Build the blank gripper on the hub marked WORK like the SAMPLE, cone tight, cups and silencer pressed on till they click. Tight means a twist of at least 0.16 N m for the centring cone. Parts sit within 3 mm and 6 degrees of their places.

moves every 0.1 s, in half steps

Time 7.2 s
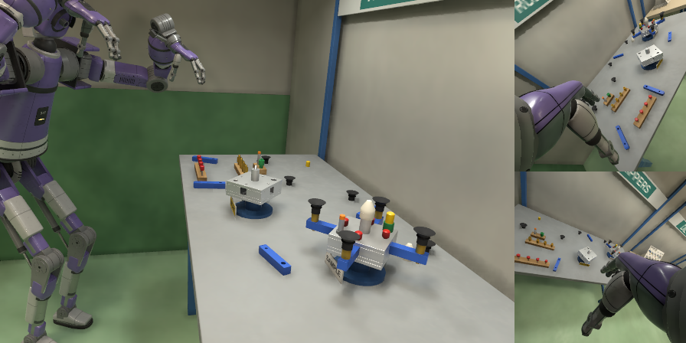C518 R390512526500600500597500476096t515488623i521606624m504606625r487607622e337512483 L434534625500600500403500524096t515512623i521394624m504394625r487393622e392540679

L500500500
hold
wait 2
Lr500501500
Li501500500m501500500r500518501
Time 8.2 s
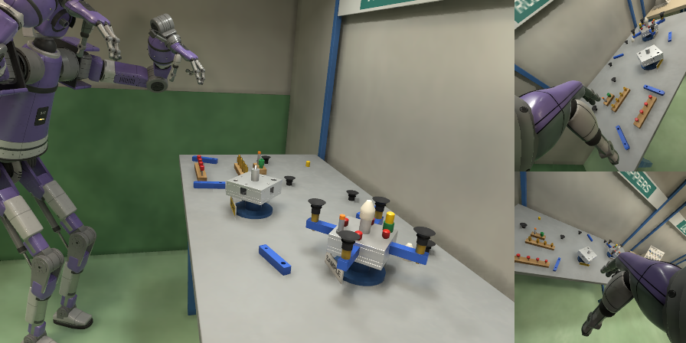C518 R390512526500600500597500476096t515488623i521606624m504606625r487607622e337512483 L434534625500600500403500524096t515512623i523394624m506394625r490460578e392540679

Lr501502485
Lr500501494
Lr500500497
Le495484517
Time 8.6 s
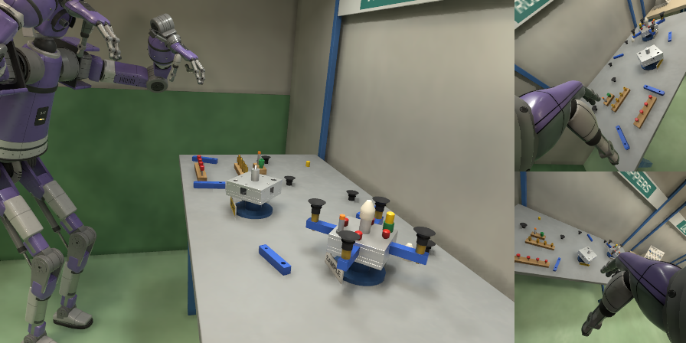C518 R390512526500600500597500476096t515488623i521606624m504606625r487607622e337512483 L434534625500600500403500524096t515512623i523394624m506394625r490460567e392540679

Le488462535
Le481452542
Le480450536
Le478450536
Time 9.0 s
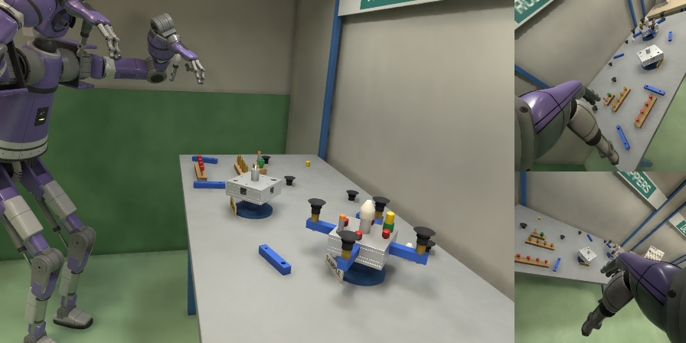C518 R390512527500600500597500476096t515488623i521606624m504606625r487607622e337512483 L434534625500600500403500524096t515512623i523394624m506394625r490460566e389531687

Le479452530
Le478450526
Le476452527
Le481458520
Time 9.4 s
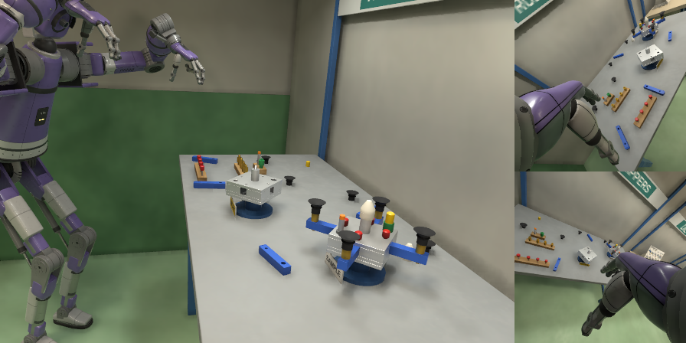C518 R390512526500600500597500476096t515488623i521606624m504606625r487607622e337512483 L434534625500600500403500524096t515512623i523394624m506394625r490460566e385521693

Re500502500 Le480458516
Le480460514
Le480460512
Le485468507
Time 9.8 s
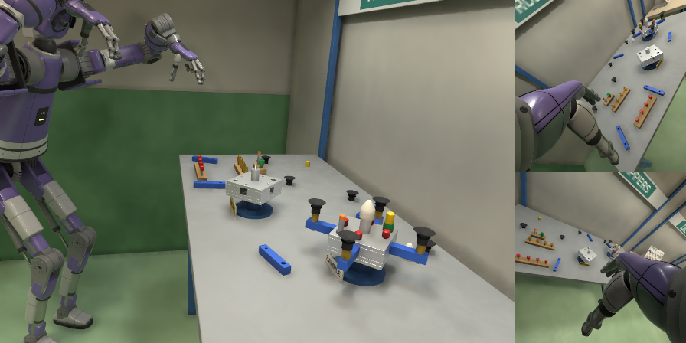C518 R390512526500600500597500476096t515488623i521606624m504606625r487607622e337512483 L434534625500600500403500524096t515512623i523394624m506394625r490460566e381512696

hold
hold
hold
R499506494e489500494 L501508494500502500500t500496501i500507501m500504500
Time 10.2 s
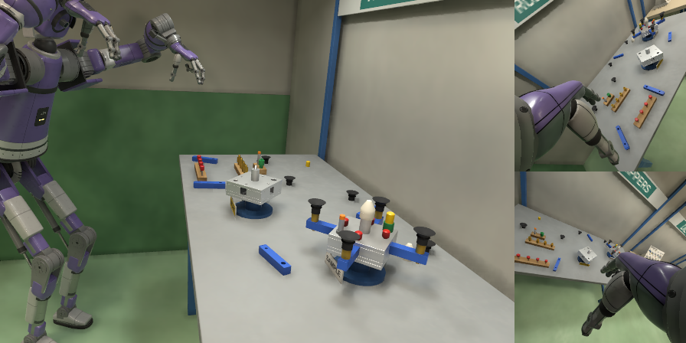C518 R390512526500600500597500476096t515488623i521606624m504606625r487607622e337512483 L434534625500600500403500524096t515512623i523395624m506394625r490460566e380510696

R496514487e476500488 L501518484500506500500t500490501i500513501m500510500
R491528473e453504478 L500534465500514500500t500489501i501514500m500512500
R489540461e438510473 L501548449500520500500t500487500i501511500m500512500
R487554448e425524469 L502564435500524500500t500488500i500512500m500512500
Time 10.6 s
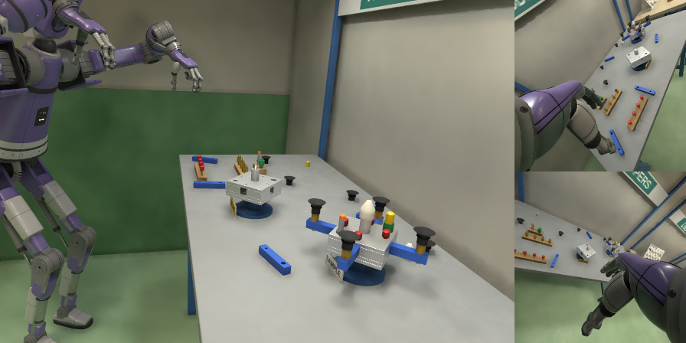C518 R388519520500600500597500476096t515488623i521606624m504606625r487607622e328513478 L434542616500600500406500535072t515497624i524412625m506409625r490460566e382512694

R483566438 L503576426500528500500t500488500i500513500m500512500
R482572432 L502582422500532500500t500487500i500512500m500512500
R481572430 L502578422498532498500t500489500i500505500m500512500e530528462
R479574431 L502582420498532500500t500491500i500505500m500505500e532526454
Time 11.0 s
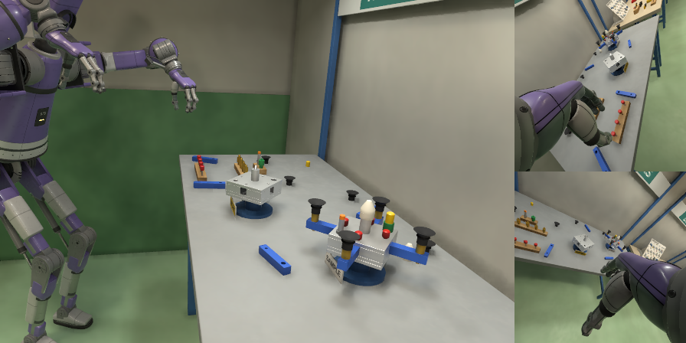C518 R384534506500600500597500476096t515488623i521606624m504606625r487607622e310522473 L435560600500600500417500556043t515482624i524425625m506424625r490460566e389518686

R479574431 L502584418500532500500t500498500i500503500m500505500
R481572430 L502582418500532498500t500497500
R482572434 L502584420498530498500t500493499i499504500m500505499r500500499
R484558444 L504580422498530498500t500499500i499500500m500501500r500500499
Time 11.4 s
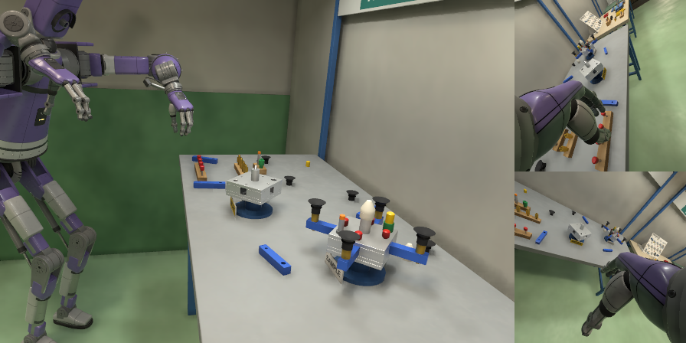C518 R380550491500600500597500476096t515488623i521606624m504606625r487607622e291525473 L435578582500600500432500573033t515477624i523429625m506429625r490460566e396525674

R486546456 L503578424500530500500t500501500i500499500r500500501
R492532469 L502570433500528500500r500500501e516532444
R494520481 L502558445498522498500e512526451
L503540461498514498500
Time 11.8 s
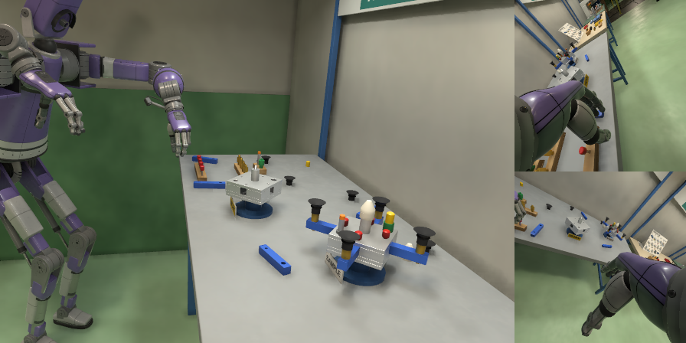C518 R378556485500600500597500476096t515488623i521606624m504606625r487607622e284525474 L436591569500600500447500585036t515479624i524428625m506428625r490460566e400533661

R500502498 L502522477500508500500
L500512490500504500500
hold
hold
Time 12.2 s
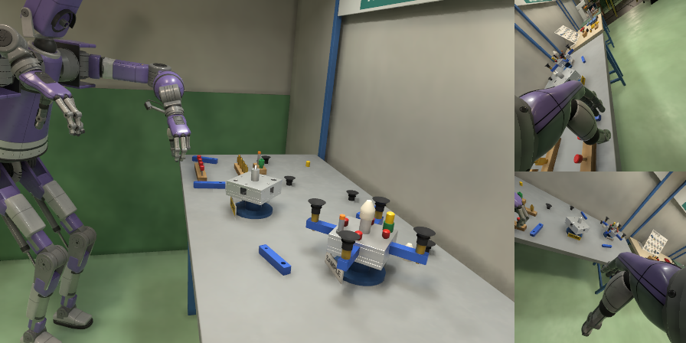C518 R379556485500600500597500476096t515488623i521606624m504606625r487607622e283524474 L436594567500600500449500586036t515479624i524428625m506428625r490460566e401535658

hold
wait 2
B503498501
B507495503
B513492506
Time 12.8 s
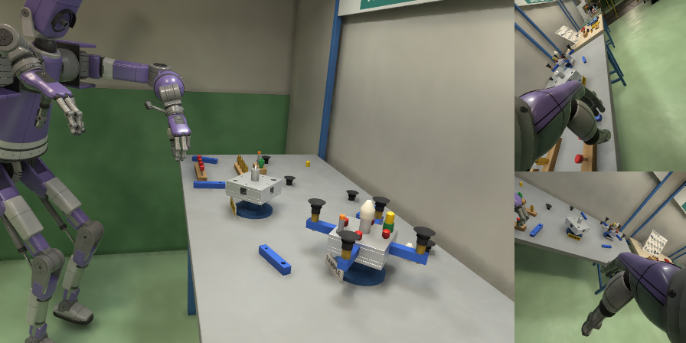C518 R380555485500600500597500476096t515488623i521606624m504606625r487607622e285524473 L437593567500600500449500586036t515479624i524428625m506428625r490460566e401535658

B518489508
B523485511
B528482513
B533479515
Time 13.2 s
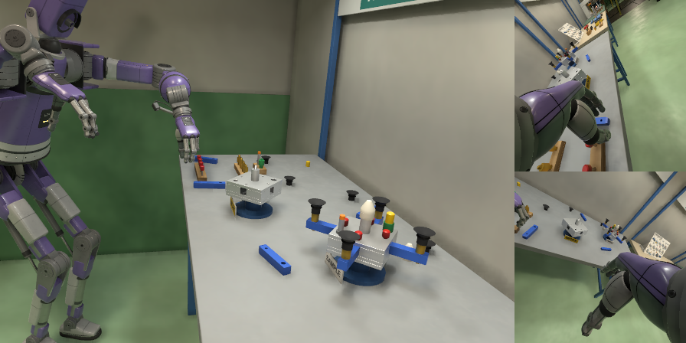C518 R391556479500600500598500479096t515488623i521606624m504606625r487607622e296524465 L445593563500600500446500584036t515479624i524428625m506428625r490460566e407535653

B537476517
B541474519
B545472520
B549469522
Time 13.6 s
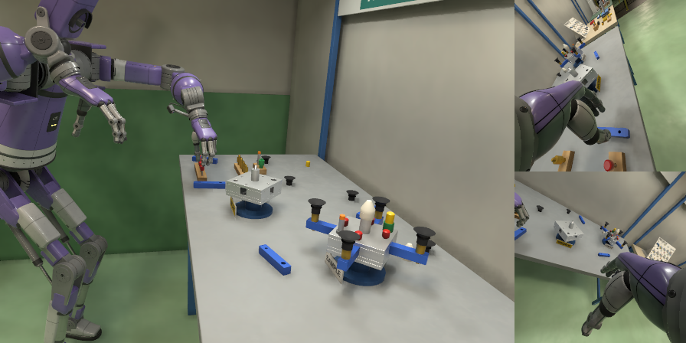C518 R412556470500600500599500484096t515488623i521606624m504606625r487607622e318524450 L461593556500600500442500581036t515479624i524428625m506428625r490460566e418535644

B552467523
B554466524
B557465526
B559464527
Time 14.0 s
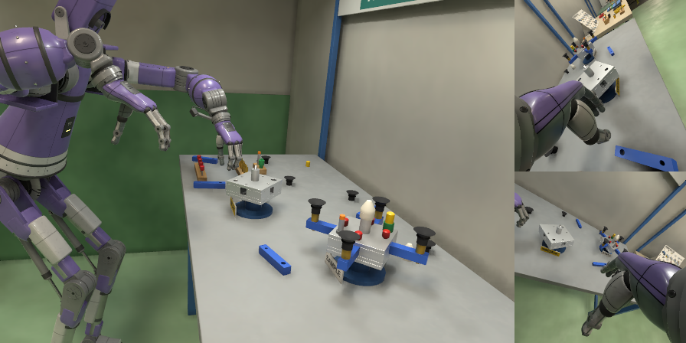C518 R440556459500600500600500492096t515488623i521606624m504606625r487607622e348524433 L483593549500600500436500577036t515479624i524428625m506428625r490460566e434535634

B560462528
B561462527
B563461528
B561462528
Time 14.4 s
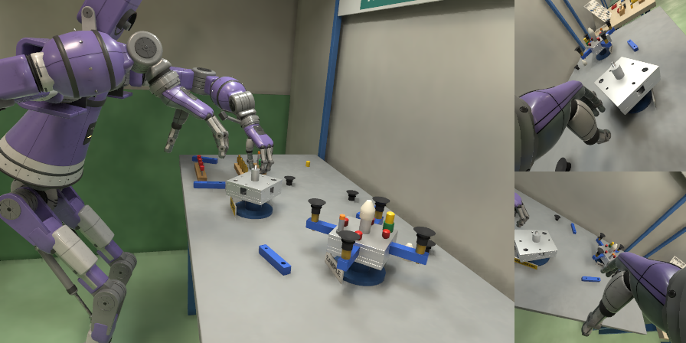C518 R473556449500600500600500500096t515488623i521606624m504606625r487607622e384524416 L509593543500600500430500571036t515479624i524428625m506428625r490460566e453535623

R500500502 B561462528
B560463527
B560463527
B556465526
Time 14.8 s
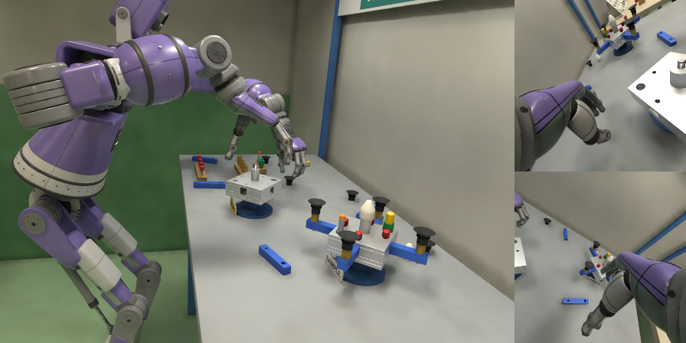C518 R502556444500600500600500507096t515488623i521606624m504606625r487607622e420524402 L532593539500600500425500566036t515479624i524428625m506428625r490460566e472535614

B554466524
B552467523
B548469522
B546471521
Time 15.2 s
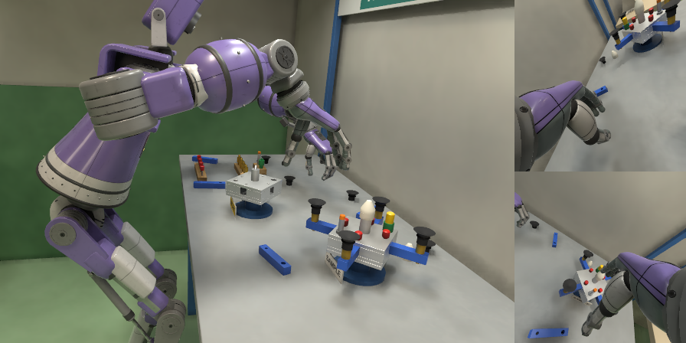C518 R532556440500600500599500514096t515488623i521606624m504606625r487607622e452524392 L554593537500600500420500560036t515479624i524428625m506428625r490460566e489535608

B542474519
B538476517
B532480515
B528482513
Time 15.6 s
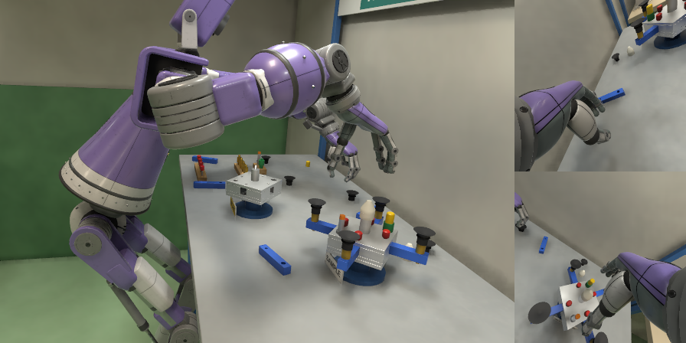C518 R558556438500600500598500520096t515488623i521606624m504606625r487607622e477524387 L574594537500600500417500555036t515479624i524428625m506428625r490460566e502535604

B523485510
B518488508
B513492506
B508495504
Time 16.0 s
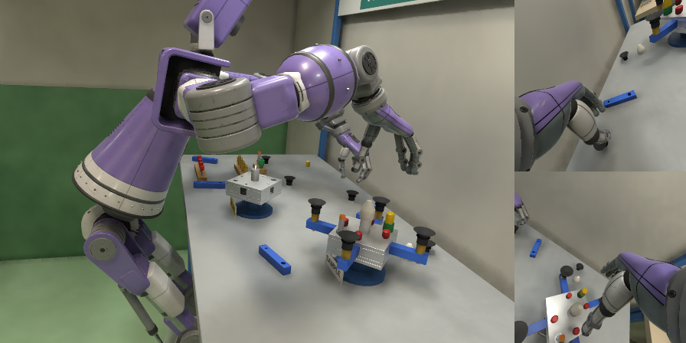C518 R568556438500600500597500523096t515488623i521606624m504606625r487607622e489524385 L582594537500600500415500553036t515479624i524428625m506428625r490460566e509535602

hold
hold
hold
hold
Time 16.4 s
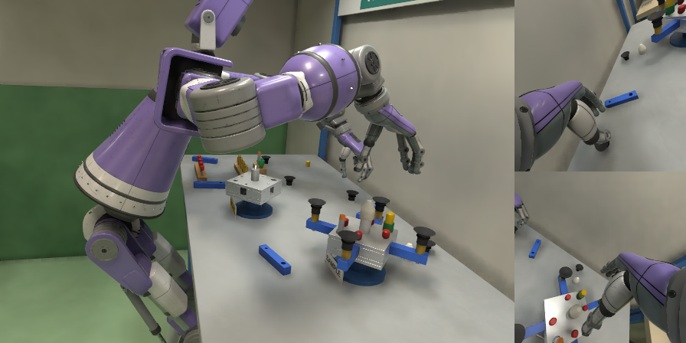C518 R569556438500600500597500523096t515488623i521606624m504606625r487607622e490524384 L582593537500600500415500553036t515479624i524428625m506428625r490460566e509535602

hold
L504504491500502500500
L509508482500506500500
L516514465500514500500
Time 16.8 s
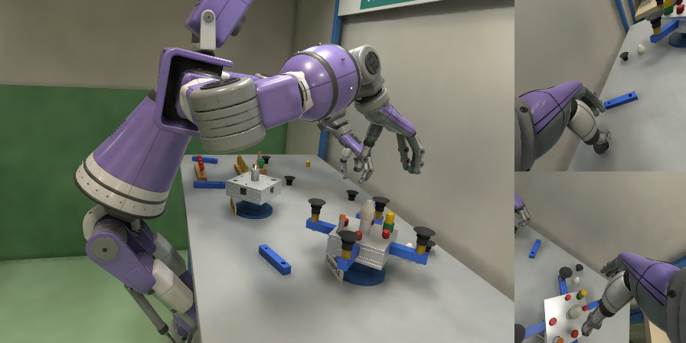C518 R569556438500600500597500523096t515488623i521606624m504606625r487607622e490524384 L583594535500600500416500555036t515479624i524428625m506428625r490460566e510535601

L523522449500520500500
L530534432500524500500
L533540425500528500500
L528542432500526498500
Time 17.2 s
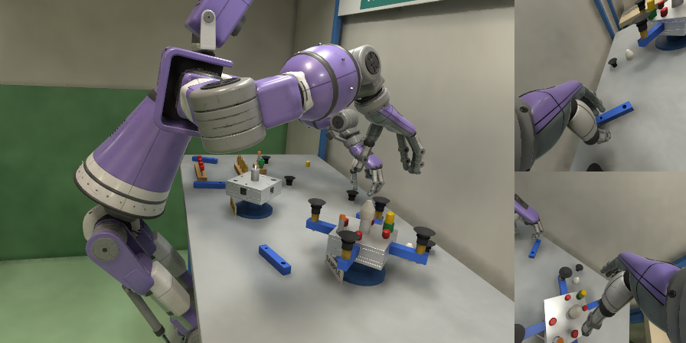C518 R569556438500600500597500523096t515488623i521606624m504606625r487607622e490524384 L589601522499600500427499568036t515479624i524428625m506428625r490460566e517541587

L521540449500518498500
L513532473500510498500
L504524491
L502512500
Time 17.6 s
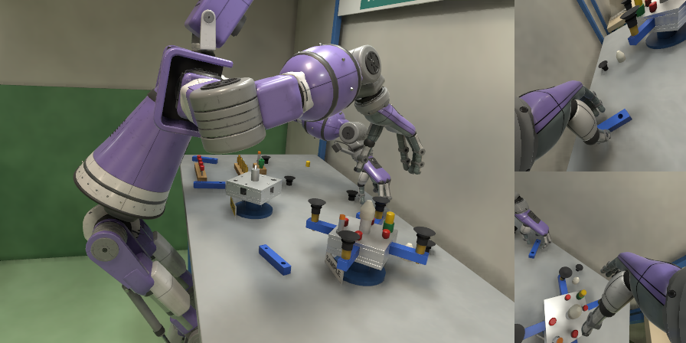C518 R569556438500600500597500523096t515488623i521606624m504606625r487607622e490524384 L592607515500600500434500575036t515479624i524428625m506428625r490460566e520546578

hold
hold
hold
L498512500e502498498
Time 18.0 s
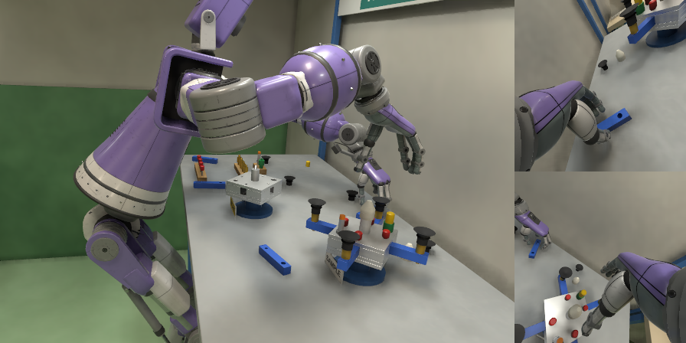C518 R569556438500600500597500523096t515488623i521606624m504606625r487607622e490524384 L592608515500600500433500575036t515479624i524428625m506428625r490460566e520546578

L498524500
L498528500
L498526500
L500516502
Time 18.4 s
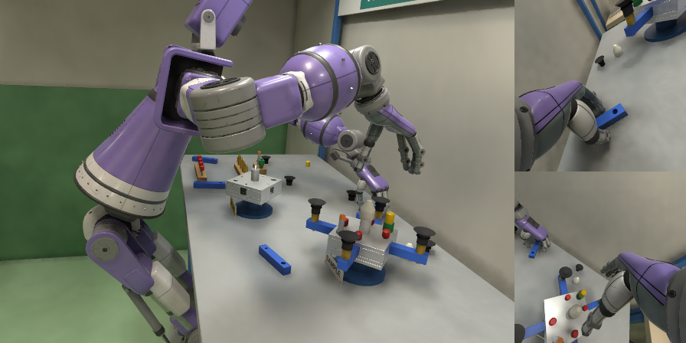C518 R569556438500600500597500523096t515488623i521606624m504606625r487607622e490524384 L592614515500600500433500575036t515479624i524428625m506428625r490460566e520548577

hold
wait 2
Lt500495500i500505500m500505500
hold
Lt500495500i500505500m500505500
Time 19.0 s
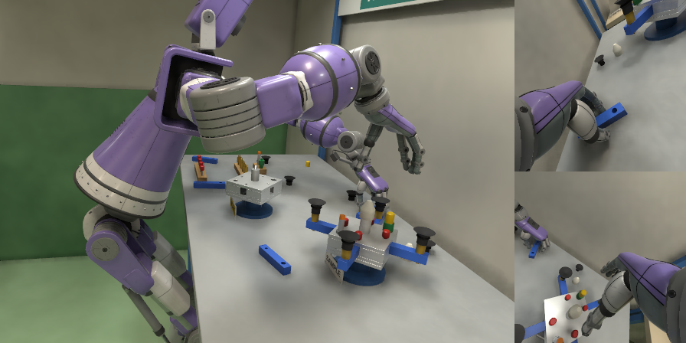C518 R569556438500600500597500523096t515488623i521606624m504606625r487607622e490524384 L592614515500600500433500575029t515475624i524431625m506432625r490460566e519549577

Lt500496500i500505500m500505500
Lt500496500i500505500m500505500
Lt500496500i500505500m500505500
Lt500496500i500505500m500505500
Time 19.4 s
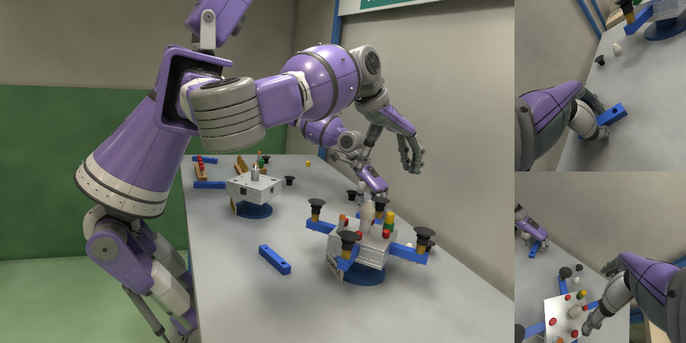C518 R569556438500600500597500523096t515488623i521606624m504606625r487607622e490524384 L592614515500600500433500575019t515471624i524437626m506437626r490460566e519549577

Lt500501500i500506500m500501500
Lt500495499i500503499m500503499r500500499
Lt501487496i499504498m500505497r500500497
L500496500t502481494i499506497m500507496
